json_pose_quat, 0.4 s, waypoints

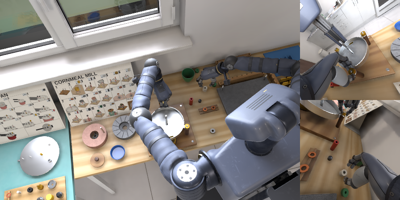R 531 -200 59, 0 0 -100, 58 82 0, 35, tips 15 22 124, 24 72 125, 6 72 125, -10 40 66, -21 39 60. L 530 91 122, 0 -1 -100, 100 -3 0, 16, tips 16 -32 123, 24 -63 125, 6 -62 124, -10 -43 56, -22 -41 51. Base. Camera -46 341 1307, 46 -15 -88, -47 -88 -9
{"right": {"position": [0.531, -0.200, 0.059], "rotation": [0.001, 0.303, 0.953, -0.001], "gripper": 0.035, "thumb": [0.015, 0.022, 0.124], "index": [0.024, 0.072, 0.125], "middle": [0.006, 0.072, 0.125], "ring": [-0.010, 0.040, 0.066], "little": [-0.021, 0.039, 0.060]}, "left": {"position": [0.530, 0.091, 0.122], "rotation": [0.002, 0.717, 0.697, -0.002], "gripper": 0.016, "thumb": [0.016, -0.032, 0.123], "index": [0.024, -0.063, 0.125], "middle": [0.006, -0.062, 0.124], "ring": [-0.010, -0.043, 0.056], "little": [-0.022, -0.041, 0.051]}, "base": [0.000, 0.000, 0.000]}

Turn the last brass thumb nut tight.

{"right": {"position": [0.530, -0.199, 0.059], "ring": [-0.010, 0.041, 0.066]}, "left": {"position": [0.529, 0.091, 0.122], "rotation": [0.000, 0.735, 0.679, -0.001], "gripper": 0.023, "thumb": [0.016, -0.028, 0.124], "index": [0.024, -0.066, 0.125], "middle": [0.006, -0.067, 0.125], "ring": [-0.010, -0.042, 0.056], "little": [-0.021, -0.040, 0.052]}}
